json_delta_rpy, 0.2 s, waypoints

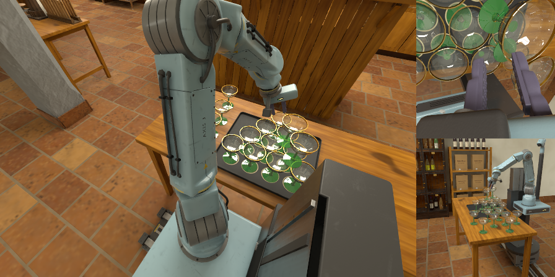R 1 -438 271, -37 -17 -91, -85 -32 41, 26. Base. Camera -24 118 706, 31 -57 -76, -88 -48 0

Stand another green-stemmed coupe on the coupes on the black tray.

{"arm": {"position": {"x": 94.3, "y": -25.1, "z": -12.0}, "rotation": {"roll": 0.6, "pitch": -0.2, "yaw": 5.6}}, "base": {"forward": -0.5, "left": 0.1, "turn_left": 0.0}}
